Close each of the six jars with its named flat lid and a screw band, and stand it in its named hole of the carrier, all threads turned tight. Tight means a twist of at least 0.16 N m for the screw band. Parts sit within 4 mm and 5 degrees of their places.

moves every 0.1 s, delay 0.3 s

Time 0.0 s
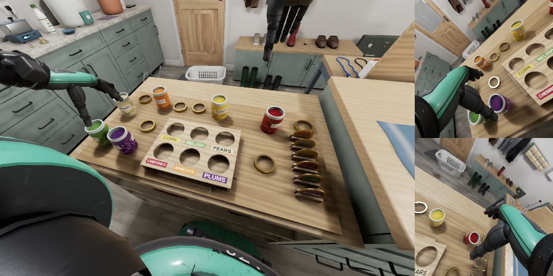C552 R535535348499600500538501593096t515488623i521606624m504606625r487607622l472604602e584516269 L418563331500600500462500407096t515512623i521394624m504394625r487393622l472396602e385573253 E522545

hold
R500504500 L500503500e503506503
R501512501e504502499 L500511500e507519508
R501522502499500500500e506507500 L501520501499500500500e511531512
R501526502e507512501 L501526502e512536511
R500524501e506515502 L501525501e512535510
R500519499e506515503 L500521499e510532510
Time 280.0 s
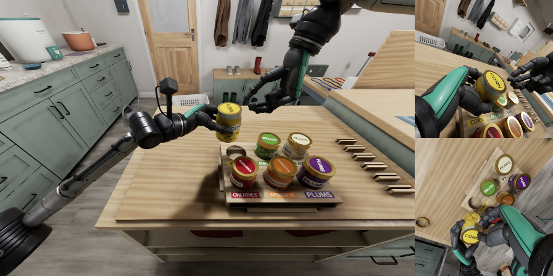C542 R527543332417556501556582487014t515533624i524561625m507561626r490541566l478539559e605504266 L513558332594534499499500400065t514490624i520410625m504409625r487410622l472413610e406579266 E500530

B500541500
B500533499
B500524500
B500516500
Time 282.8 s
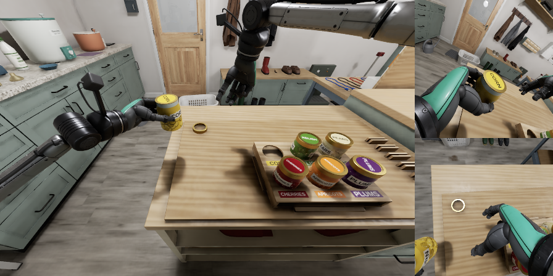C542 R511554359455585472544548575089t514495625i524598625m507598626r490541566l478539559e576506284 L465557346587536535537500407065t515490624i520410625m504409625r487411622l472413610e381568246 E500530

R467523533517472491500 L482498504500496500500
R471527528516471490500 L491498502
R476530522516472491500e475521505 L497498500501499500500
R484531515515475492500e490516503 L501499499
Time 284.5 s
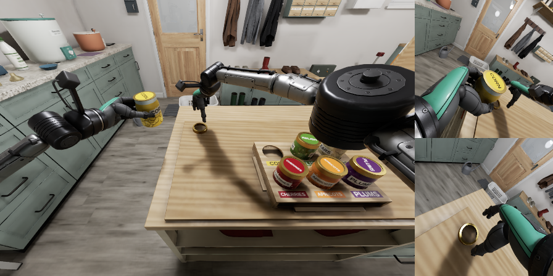C542 R490583383500600500464500593089t515495625i524598625m507598626r490541566l478539559e551525294 L450557351581536546549501413065t514490624i521410625m504409625r487411622l472413610e376564239 E500530

R498527500499499500500
R499525499
R500520500500500500500
R500517499
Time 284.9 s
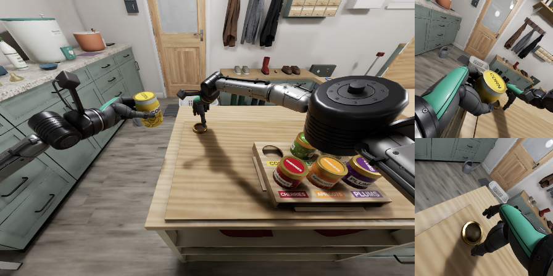C542 R489592383500600500464500593089t515495625i524598625m507598626r490541566l478539559e550529294 L450557351581536546549501413065t514490624i521410625m504409625r487411622l472413610e376564239 E500530

R500514499
R500510500e497502500 Lt504468494i500518500
R500505500e498500499
R500501499
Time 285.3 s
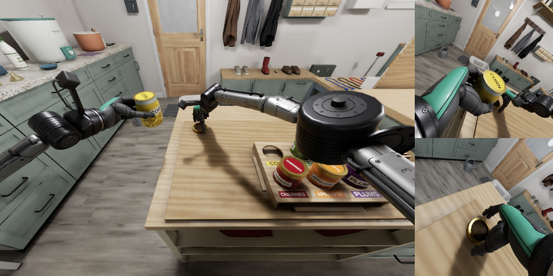C542 R489600383500600499464501593089t515495625i524598625m507598626r490541566l478539559e549534294 L450557351581536546549501413065t514490624i521410625m504409625r487411622l472413610e376564239 E500530

hold
hold
Rt500502500i499497500m500498500
Rt500504500i499495500m500496500
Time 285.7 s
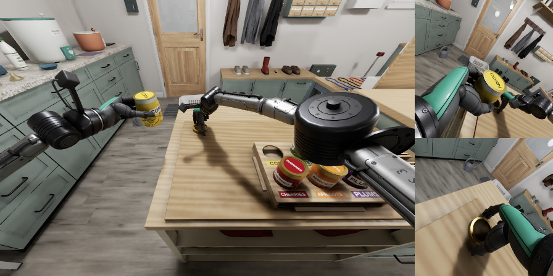C542 R489602383500600499464500593089t515495625i524598625m507598626r490541566l478539559e548535294 L450557351581536546549501413065t514490624i521410625m504409625r487411622l472413610e376564239 E500530

hold
Rt500504500i500496500m500496500
Rt500504500i500496500m500496500
Ri500495500m500496500
Rt500503500i500496500m500496500
Rt500503500i500495500m500495500
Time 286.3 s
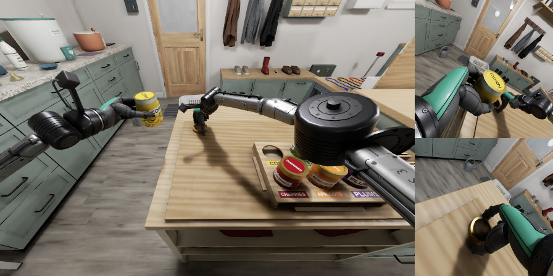C542 R489602383500600499464501593080t515499625i523593625m506594626r490541566l478539559e548535294 L450557351581536546549501413065t514490624i521410625m504409625r487411622l472413610e376564239 E500530

Rt500503500i500495500m500495500
Rt500503500m500495500
Rt500498500i500501500m500495500
Rt500499500i501500500m500500499
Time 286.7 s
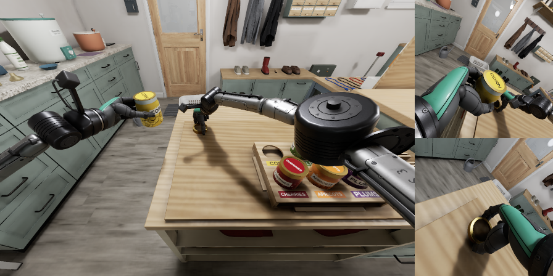C542 R489602383500600499464501593071t515503625i523588625m506589626r490541566l478539559e548535294 L450557351581536546549501413065t514490624i521410625m504409625r487411622l472413610e376564239 E500530

Rt500506500i500497500m500498499
Rt501514500i500494500m500496499r500500497l501501498
R500498500t501517500i499493500m500494499 L501498499
R500493500t501514500i499492500m500493499r500500497l501501497 L505497496500501500500
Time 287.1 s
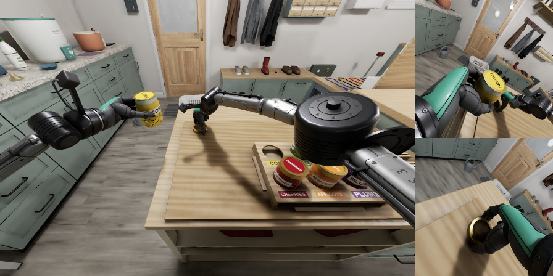C542 R489602383500600499464501593070t515502625i524587625m506585626r490541566l478539559e548535294 L450557351581536546549501413065t514490624i521410625m504409625r487411622l472413610e376564239 E500530

R500484499500499500500t501515500i499491500m500492499r500500497l501500498 L511496491500503500500
R501472498500496500500l501500498 L519494485500505500500
R502461496500492500500r500500497l500500498 L527492481500507500500e499497503
R503452493500482499500l500500498 L537490477500509500500e502500507
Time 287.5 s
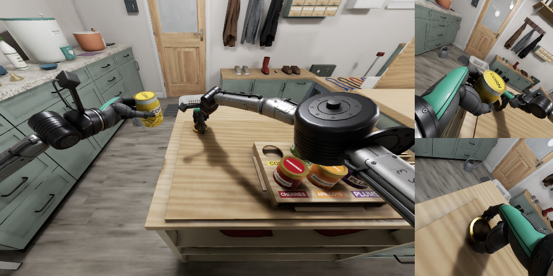C542 R489602383500600499464501593066t515505625i524586625m506586625r490541563l479540557e548535294 L450557350582536545548501412065t514490624i521410625m504409625r487411622l472413610e377564239 E500530

R504446491500473498500t500515499r500501497l500500498 L543491475500511500500
R505442489500467498500 L548492476500512500500
R506443487499466498500r500501497l500501498 L550496479500513500500
R506445485499465498500 L552497483500513500500
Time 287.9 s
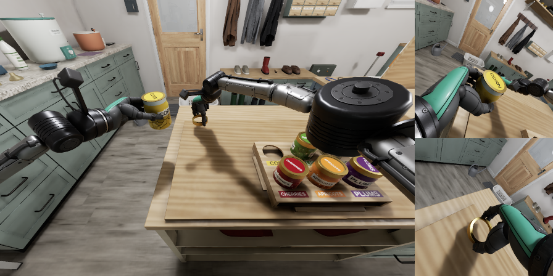C542 R490587382501600500452501588065t515505625i524585626m506585625r490541560l479540555e553529294 L461554343585537537540500408065t514490624i521410625m504409625r487411622l472413610e377563241 E500530

R507447482499465498500 L553500487500513500500
R510451477499464498500r499501499l500501499 L553503491500513500500
R512454470499464498500 L552506495500512500500e529514530
R514460463498465498500 L546507499500510500500e528510527
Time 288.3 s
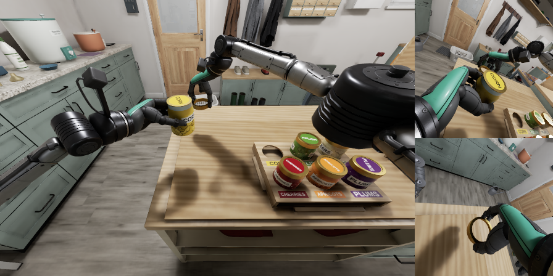C542 R492564377504600501417502556065t515505624i524585626m506585625r490542557l478541552e553524294 L482553333591537522523500403065t515490624i521410625m504409625r487411622l472413610e383570249 E500530

R517464459498465498500 L539507501500508500500e525508522
R519470455499465498500e522486498 L528505502500506500500
R520478453499465497500e529491497 L518503502500504500500
R521489452499466497500e534496497 L508500501
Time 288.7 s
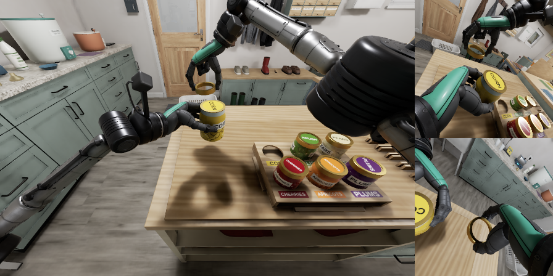C542 R496544366505600503400505508065t515505624i524585626m506585625r490542556l478542551e548516292 L503555330593537506506500400065t515490624i521410625m504409625r487411622l472413610e396576261 E500530

R520499454498468498500 L502500500
R519505458498471498500 Li499519500m501509499r501505500
R516510463498475498500
R512509472499482498500
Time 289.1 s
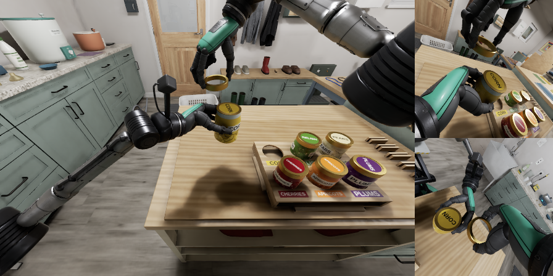C542 R504535348506600506409508460065t515505624i524585626m506585625r490542556l478542551e560513291 L512557330593537500499500400065t515490624i521410625m504409625r487411622l472413610e401578266 E500530

R508507481499488499500
R504504489499493499500
hold
hold
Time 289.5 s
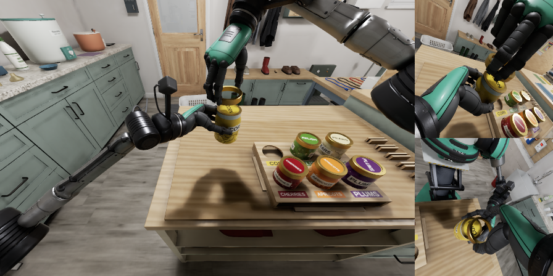C542 R511538333506600508429509430065t515505624i524585626m506585625r490542556l478542551e571516289 L512557331593537500500500400065t515490624i520410626m504409625r487411622l472413610e401578266 E500530

R500500500499501500500
hold
R498503498501501497500
R495506497502501493500
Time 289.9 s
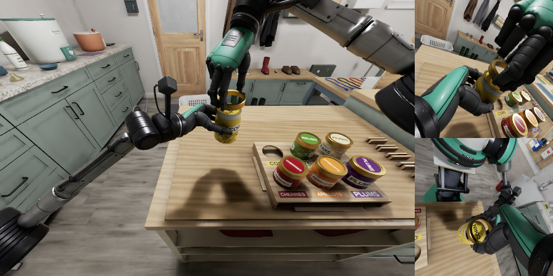C542 R512539331506600507433509426065t515505624i524585626m506585625r490542556l478542551e573517289 L512557331593537500500500400065t515490624i520410626m504409625r487411622l472413610e402578266 E500530

R495510498502501493500
R497511499502500496500
R501508501501500498500
R504503504500500500500
